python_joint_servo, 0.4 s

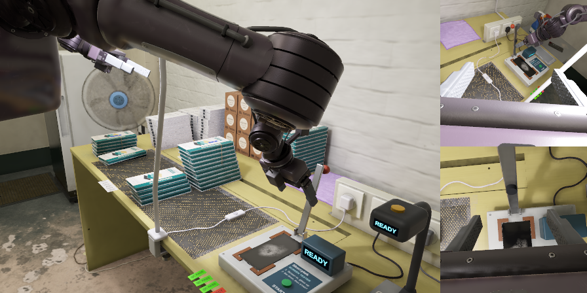R joints 34 66 -57 97 -40 -41 -65, 539 -391 930, 50 -20 -84, -37 -93 0, 92. L joints 32 55 -24 120 -56 9 -105, 477 61 1209, 28 -87 -41, -91 -38 18, 110. Torso joints 864. Camera -216 -628 1310, 81 49 -32, 52 -85 0
right.servo_j([0.590, 1.158, -0.996, 1.689, -0.690, -0.711, -1.130])
right.gripper.move(0.092)
left.servo_j([0.551, 0.955, -0.426, 2.102, -0.975, 0.162, -1.827])
left.gripper.move(0.110)
torso.move(0.864)

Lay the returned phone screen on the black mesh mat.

right.servo_j([0.473, 1.160, -1.199, 1.728, -0.289, -0.776, -1.245])
left.servo_j([0.554, 0.953, -0.427, 2.100, -0.976, 0.162, -1.828])
